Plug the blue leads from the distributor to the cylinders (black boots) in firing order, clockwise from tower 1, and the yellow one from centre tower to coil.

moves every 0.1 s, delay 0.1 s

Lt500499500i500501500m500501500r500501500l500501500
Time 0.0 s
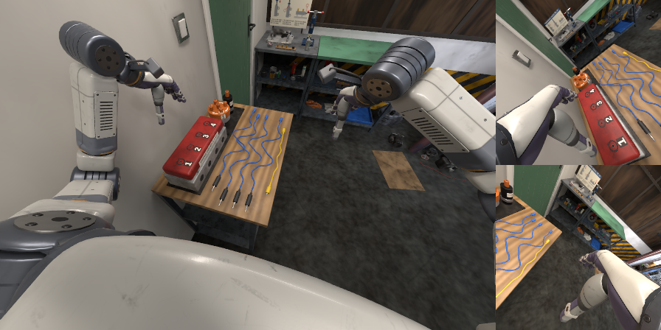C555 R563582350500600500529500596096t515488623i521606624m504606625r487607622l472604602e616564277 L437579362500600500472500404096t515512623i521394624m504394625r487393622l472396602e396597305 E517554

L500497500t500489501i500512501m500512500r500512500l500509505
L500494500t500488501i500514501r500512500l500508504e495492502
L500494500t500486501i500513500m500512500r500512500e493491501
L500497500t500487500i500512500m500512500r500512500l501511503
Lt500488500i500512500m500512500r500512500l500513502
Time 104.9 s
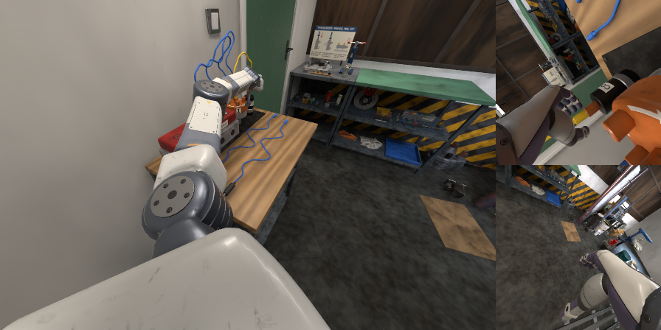C544 R628585262500600500590500544096t515488623i521606624m504606625r487607622l472604602e610568174 L498578492454532583412475460038t515480624i521427625m504427625r487428622l472426609e470548368 E564543

hold
L500501500503499498500t500499500
L500501500507498497500
L499501500509498496500
L500501500509498496500
L500502500508498496500
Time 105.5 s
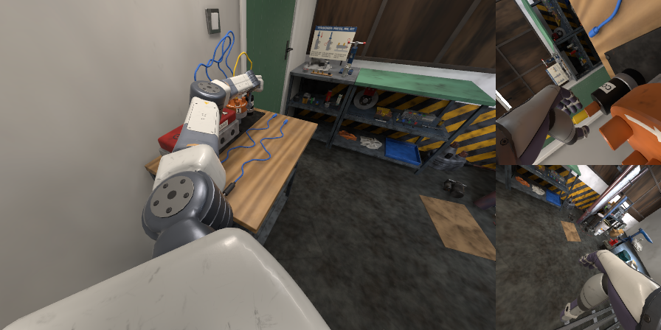C544 R628585262500600500590500544096t515488623i521606624m504606625r487607622l472604602e610568174 L498578492453526584412483456036t515479624i521428625m504428625r487427621l472426609e466549367 E564543

L501501500508499497500
L501500500506499498500
hold
hold
L500500500t500495500i500504500m500504500r500505500l500506500
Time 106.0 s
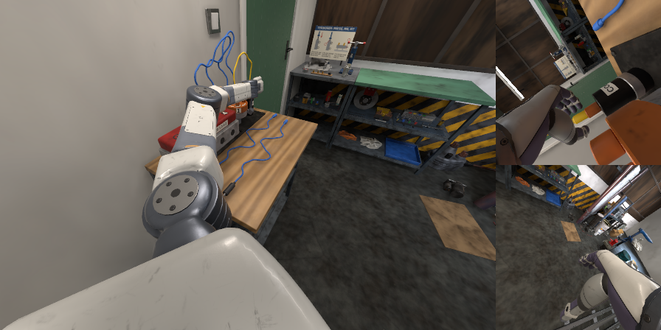C544 R628585262500600500590500544096t515488623i521606624m504606625r487607622l472604602e610568174 L498578492452519586412490453036t515479624i521428625m504428625r487427621l472426609e465551367 E564543

hold
Lt500495500i500504500m500504500r500505500l500505500
Lt500495500i500504500m500504500r500505500l501505500
Lt500496500i500504500m500504500r500505500l501505500
Lt500496500i500504500m500504500r500505500l500505500
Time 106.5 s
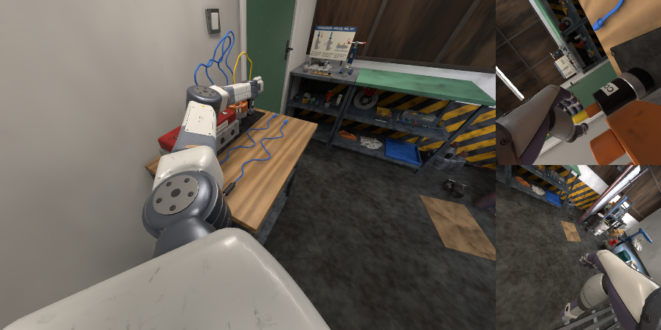C544 R628585262500600500590500544096t515488623i521606624m504606625r487607622l472604602e610568174 L498578492452519586412490453023t515472624i521433625m504434625r487435622l472434609e465551367 E564543

Lt500496500i500504500m500504500r500505500l500504500
Lt500496500i500504500m500504500r500505500l500504500
Lt500495500i500504500m500504500r500505500l500504500
Lt499500500i500499500m500502500r500505500l500504500
Lt501488496i500505498m500502499r500501500l500501500
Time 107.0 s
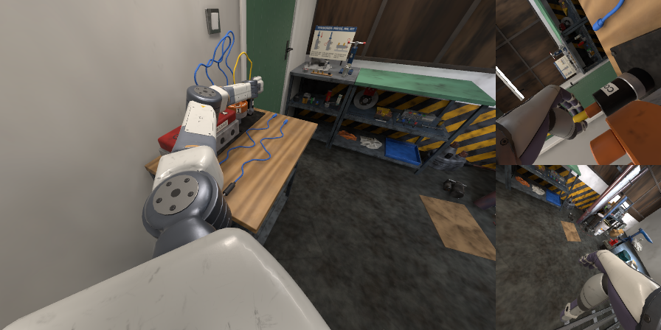C544 R628585262500600500590500544096t515488623i521606624m504606625r487607622l472604602e610568174 L498578492452519586412490453015t515468625i521437626m504439625r487442622l472441609e465551367 E564543

Lt502476491i499512496m501505498
Lt504468485i499517494m501508496
Lt503471486
Lt503471487i499518494m500510496r500501500l500501500
Li499518493
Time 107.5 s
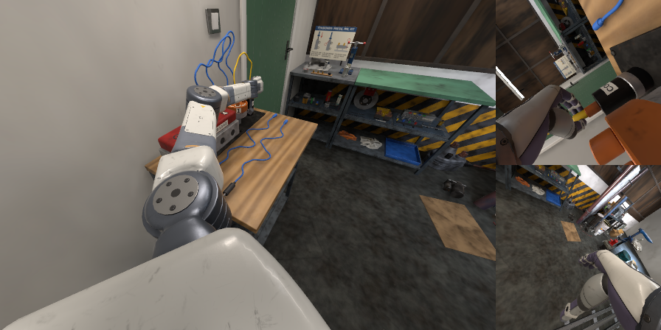C544 R628585262500600500590500544096t515488623i521606624m504606625r487607622l472604602e610568174 L498578492452519586412490453012t516464623i521437625m504438625r487442622l472441609e465551367 E564543

Lt503470486
Lr500502500
hold
Lt506459476i499525490m501514494
L500501501499500499500t507456472i499527488m501515493
L500503502499500497500t507455472r501506497
L500506502499500495500r501507497l500501500
L499510502500500494500i499528488r501508497
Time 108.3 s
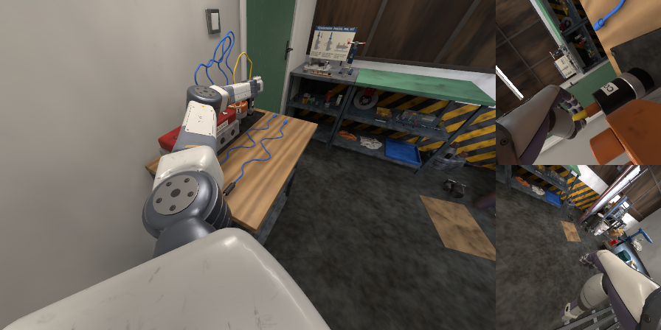C544 R628585262500600500590500544096t515488623i521606624m504606625r487607622l472604602e610568174 L498578492453521585412492453011t515464624i520438625m504439625r487444622l472442609e465551368 E564543

L499513503500500493500t508454471m500516493r501507497
L499515504500500493500i499528487
L499518504499500494500
L499519504499500495500i499528487l501502500
hold
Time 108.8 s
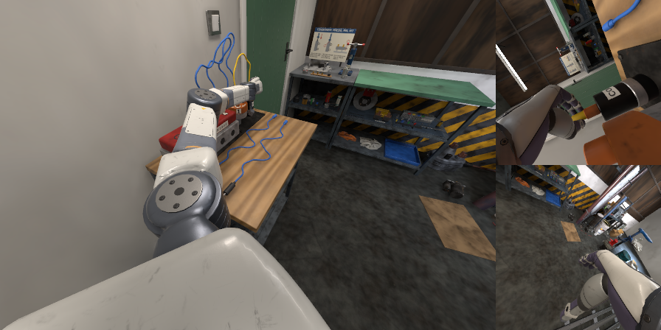C543 R628585263500600501590500544096t515488623i521606624m504606625r487607622l472604602e610569175 L498580493455525586412504453011t511464623i521438626m502438626r486443622l470441609e465554369 E564543

hold
Lt512454471m503518492l504504499
hold
L500514504498500503500
L501509503498500507500
L501504502498500510500
